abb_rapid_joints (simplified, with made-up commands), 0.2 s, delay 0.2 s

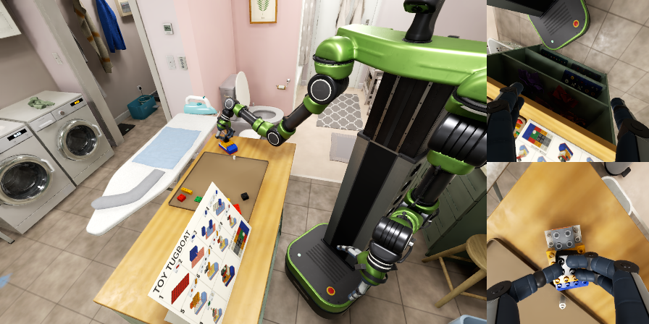R joints 75 29 80 35 -93 110, 287 -763 72, -4 -8 -100, -100 -2 4, 10, tips 0 -15 126, 12 6 125, -12 16 129. L joints 6 -16 142 -9 -101 -128, 359 214 104, 4 -40 -92, 56 77 -31, 126, tips 0 75 145, 12 -74 147, -12 -74 147. Torso joints 641. Base. Camera 787 325 880, -37 -66 -65, -84 54 -6
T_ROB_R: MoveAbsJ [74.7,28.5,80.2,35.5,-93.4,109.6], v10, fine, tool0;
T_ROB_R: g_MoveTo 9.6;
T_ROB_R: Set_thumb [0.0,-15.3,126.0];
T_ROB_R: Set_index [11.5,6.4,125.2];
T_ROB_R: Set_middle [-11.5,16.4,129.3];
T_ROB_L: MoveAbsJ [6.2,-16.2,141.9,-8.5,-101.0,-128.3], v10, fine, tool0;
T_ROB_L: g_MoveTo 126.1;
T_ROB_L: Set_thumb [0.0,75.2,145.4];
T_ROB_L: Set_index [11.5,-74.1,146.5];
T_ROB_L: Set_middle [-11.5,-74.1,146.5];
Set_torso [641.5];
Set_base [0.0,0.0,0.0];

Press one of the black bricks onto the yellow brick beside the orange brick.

T_ROB_R: MoveAbsJ [73.3,26.3,81.3,31.6,-90.9,108.1], v80, fine, tool0;
T_ROB_R: g_MoveTo 0.0;
T_ROB_R: Set_thumb [0.0,-6.0,122.8];
T_ROB_R: Set_index [11.5,7.1,126.9];
T_ROB_R: Set_middle [-11.5,3.9,126.3];
T_ROB_L: MoveAbsJ [5.7,-16.0,142.0,-8.9,-101.4,-128.0], v10, fine, tool0;
Set_torso [640.5];
